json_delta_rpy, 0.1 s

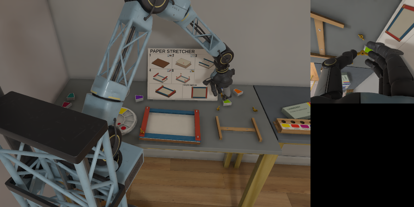R 732 -320 119, 27 -12 -95, 77 63 14, 31, tips 0 -27 176, 30 21 177, 0 28 179, -30 20 177. Base. Camera -348 -398 864, 72 31 -62, 40 -92 0

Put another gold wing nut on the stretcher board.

{"arm": {"position": {"x": -15.4, "y": 18.2, "z": -1.5}, "rotation": {"roll": 0.3, "pitch": 1.5, "yaw": 3.0}, "grip": 0.11, "thumb": {"thumb_x": 0.0, "thumb_y": -1.1, "thumb_z": 0.5}, "middle": {"middle_x": 0.0, "middle_y": 1.1, "middle_z": 0.2}}}
